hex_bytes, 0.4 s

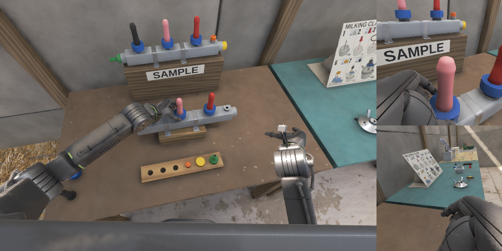R 317 525 306, -15 67 73, 98 0 19, 60, tips 13 -11 103, 13 88 104, 5 37 62, -9 33 55, -18 32 51. L -37 568 410, 64 76 4, 5 1 -100, 24, tips 14 -16 104, 13 -69 105, 6 -37 56, -8 -33 51, -18 -33 45. Base. Head 1 58. Camera 711, 0 85 53, 100 0 0

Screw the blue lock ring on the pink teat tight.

8057F980480080080041D8008008008008008008008008008008008008008008007F87F57FF5C37C9A9CE278008008008008008008007F37DA8027F67D67FB7F37F2800800800800800
